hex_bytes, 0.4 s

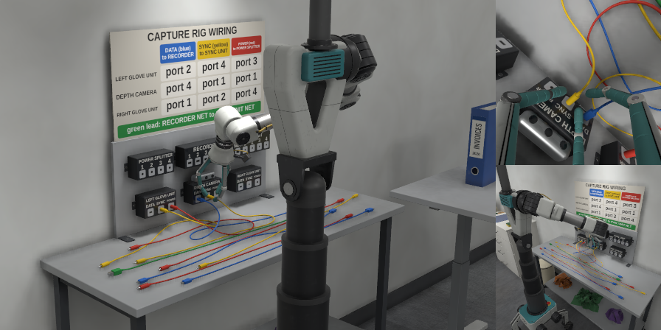R -113 752 2416, -20 93 32, -55 16 -82, 34, tips 0 -29 200, 18 10 199, -18 11 199. Base. Camera 843, 0 26 97, 100 -1 0

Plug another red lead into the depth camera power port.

8057FB7EE800800800D5E8008867F18008008008187F28018007FC7FF
